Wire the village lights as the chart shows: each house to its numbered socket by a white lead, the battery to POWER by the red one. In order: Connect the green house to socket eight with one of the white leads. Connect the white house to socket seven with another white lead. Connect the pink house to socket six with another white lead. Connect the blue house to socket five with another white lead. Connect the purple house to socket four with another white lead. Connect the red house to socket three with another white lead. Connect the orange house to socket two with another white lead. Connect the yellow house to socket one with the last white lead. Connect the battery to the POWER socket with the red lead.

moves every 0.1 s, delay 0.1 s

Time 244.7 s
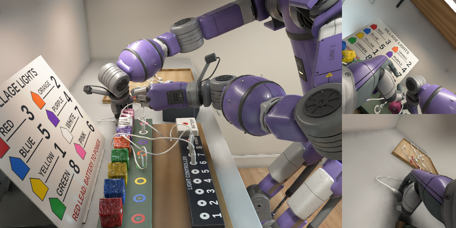C524 R458615498500600500507500600001t518534607i519557608m507543574r490541566e514544514 L482568451440517578579500561013t517473607i518433608m507456574r490460566e565552365

Rt501506496i501494496m500500499r500500499
Rt502514491i503487491m500500497r500500497
Rt503519487i504482487
Rm500500497r500500497
Ri504481488m500500497r500500497
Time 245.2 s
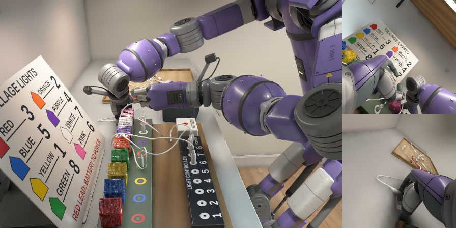C524 R458616498500600500507500600000t518537604i519556607m507543572r490541564e514545514 L482568451440517578579500561013t517473607i518433608m507456574r490460566e565552365

Rt502517490m500500497
Rm500500497r500500497
Rm500500497r500500497
R500495500 L496498500503505501500
R500484500m500500497r500501497 L491493500507513504500
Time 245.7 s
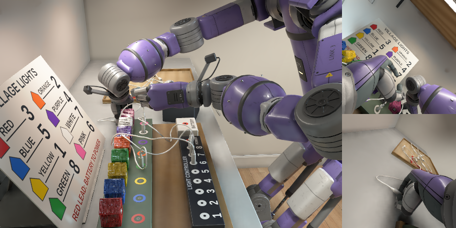C524 R458615498500600500507500600000t518537605i519556607m507543567r490541559e514544514 L482568451440517578579500561013t517473607i518433608m507456574r490460566e565552365

R500468497500498502500 L485488500510522504500
R502455491499493507500e490477530 L482484501511529502500
R504450484499488513500i504481486m500501498r500501499e492475535 L478482502508532497500
R508455480498483518500e494478532 L477483502501532491500
R509460477497482521500 L477479502495528487500e471488507
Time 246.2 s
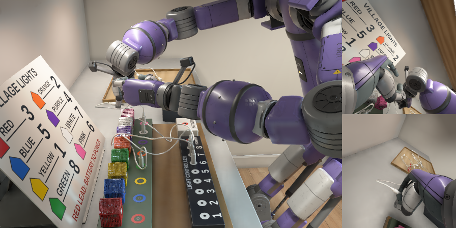C524 R459594491483598497491501600000t518537605i519556607m507544564r490542556e510534529 L474559453486504599599491515013t517473607i518433608m507456574r490460566e563551364

R508464478496483521500 L479477502490522484500e463473507
R507466479495484521500 L480479503485516481500e460462507
R507465479493484523500 L481477504480509479500
R507466479491484523500 L483479505476502477500
R507466479489484524500 L484480506474494478500
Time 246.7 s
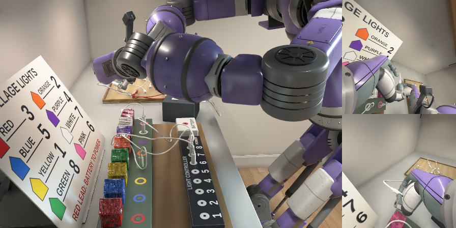C524 R461577481452585480464501593000t518537605i519556607m507544563r490542556e510529537 L466550455515525596593462495013t517473607i518433608m507456574r490460566e547537368

R507468480489485523500 L487485512476490482500
R506472482489487521500e504505514 L494499525484492489500
R503478486491490516500e505514511 L501512532492496495500
R501489493494495509500e503511506 L503511523
Re501504502
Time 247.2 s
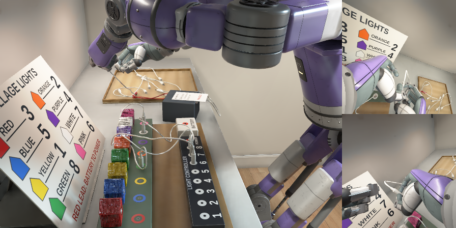C524 R463561471433558454443501582000t518537605i519556607m507544563r490542556e511530545 L462550465514548586581444519013t517473607i518433608m507456574r490460566e533520378

R500500499
hold
Rt501517490m500501499r500501499 L500501500
hold
hold
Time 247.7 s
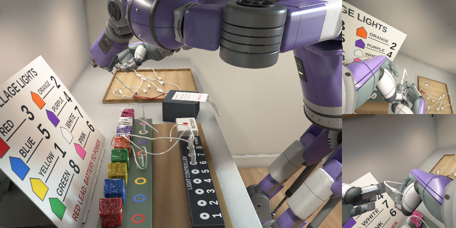C524 R463561471433557453443501582000t518537605i519556607m507545563r490543556e511530545 L462550466514548586581444518013t517473607i518433608m507456574r490460566e533520378

hold
hold
L501510510498499503500
L502519518497499506500
L502519519497500505500
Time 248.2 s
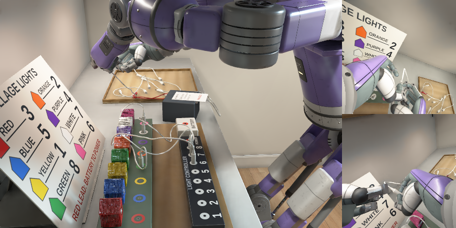C524 R463561471433557453443501582000t518537605i519556607m507545562r490543555e511530545 L463553468511550586582447520013t517473607i518433608m507456574r490460566e532520378

L501513511
hold
L501503501
L500500500
hold
Rt502517491i505481485 Lt500497500i500503500
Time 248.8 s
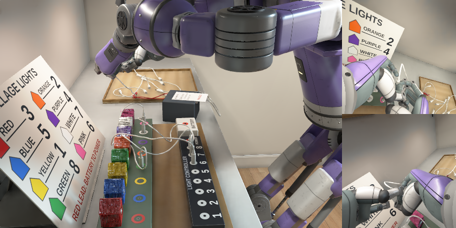C524 R463561471433557453443501582000t518537605i519556607m507545562r490543555e511530545 L463557472510552585584450521013t517473607i518433608m507456574r490460566e531522381

Lt500495500i500505500
Li500505500
Li500505500
Li501505500
Lt501499500i501505500
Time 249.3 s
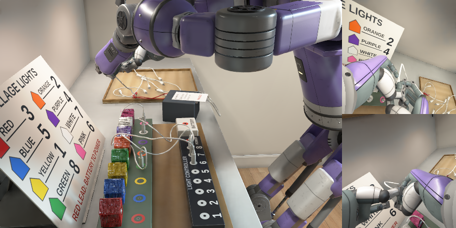C524 R463561471433557453443501582000t518537605i519555607m507545562r490543555e511530545 L463557472510552585584450521006t517468607i518438608m507456574r490460566e531522381

Lt501498500i501505500
Lt500497500i500505500
Lt500496500i500503500
Lt500493496i501507496m500500499r500500499
Lt502486491i503514490m500500497r500500497
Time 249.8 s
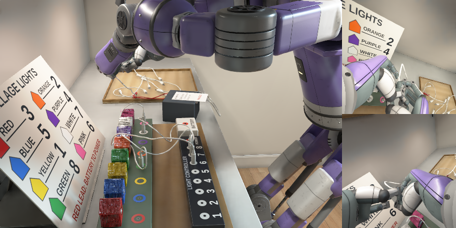C524 R463561471433557453443501582000t518537605i519555607m507545562r490543555e511530545 L463557472510552585584450521001t517466607i518444609m507456574r490460566e531522381

Lt503480486i505519485
Lt503481487m500500497r500500497
Lt502479487i504520485m500500497r500500497
Lm500500497
R500500500 Lm500500497r500500497
